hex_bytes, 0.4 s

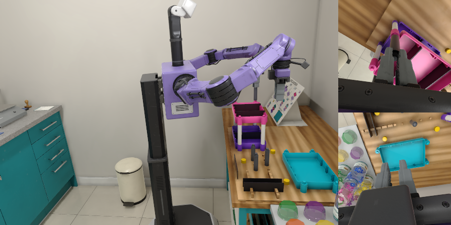R 431 333 1018, 0 100 0, 15 0 99, 18. L 502 415 1539, 0 100 0, 27 0 -96, 11. Base. Camera 1550, -3 33 94, 100 9 0

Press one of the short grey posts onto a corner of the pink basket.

800800800800800800CEE8008038CC800800800FFF800800800
